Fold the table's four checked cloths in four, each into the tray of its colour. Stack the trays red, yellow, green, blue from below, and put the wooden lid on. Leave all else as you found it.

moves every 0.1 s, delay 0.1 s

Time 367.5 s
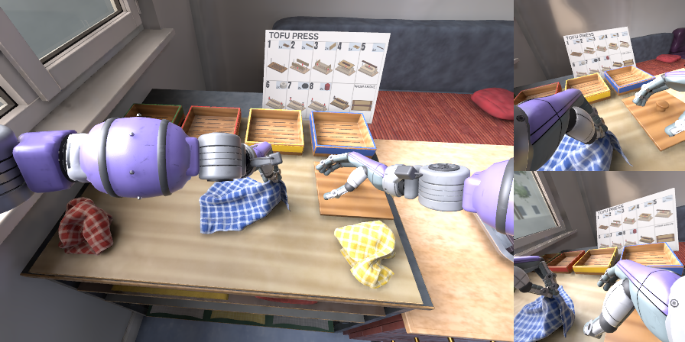C550 R543609333426567501501500600070t515504624i521589626m504589626r487589622e618539259 L513607335543590496492500400000t513456623i522452625m503449627r488453622e418550293 E500550

R500494497501503505500t500508500i500493500m500492500r500492500 L496487503501497501500e498490502
R500490495502505509500t500512500i500490500m500488500r500489500 L493477503501495501500e496485502
R499487494502506511500t500511500i500490500m500488500r500489500 L491471504501493501500e496483502
R499485494502506512500t500504500i500491500m500494500r500495500 L490469505501492502500e497483502
R497484494502507512500t500503500i500495500m500496500r500496500 L491468506501492502500e499482503
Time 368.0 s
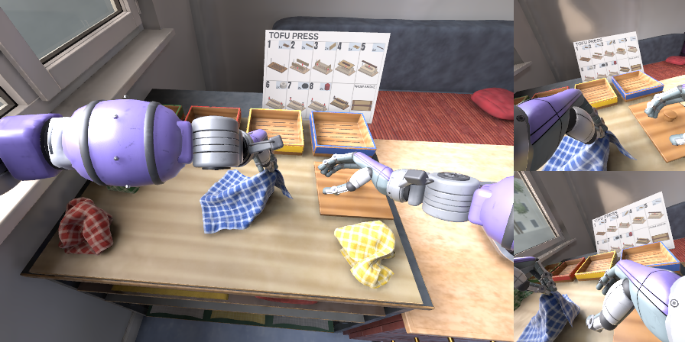C550 R542604331418557508508498600047t515516624i521579626m504577626r487578622e620545252 L509598337541591501500501400000t513456623i522452625m503449627r488453622e416545294 E500550

R497483494503507512500t500503500i500496500 L491469506500492502500e498484502
R497483495503507512500t500499500 L491469506501492501500e499483502
R496482496502507512500t500505499i500495499m500497499 L491468506501491502500
R494481496502506511500t500501500i500500499m500500499 L491469506501490502500
R493480496502506511500t500502500i500501500 L492468507501490502500
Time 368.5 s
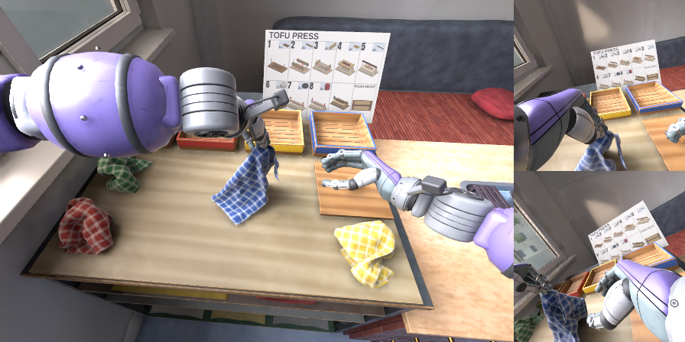C550 R540595329410539520520497598040t515519624i521572625m504573625r487575622e620556239 L504581340537592509515503401000t513456623i522452625m503449627r488453622e416536295 E500550

R492480496502507511500m500501500 L492469507501490502500
R490479496502507511500 L492468508502489502500e508479504
R489479497503506511500 L492468508502489502500
R487479497503506511500 L493469508501489503500
R486479497502506510500 L493470508501490503500
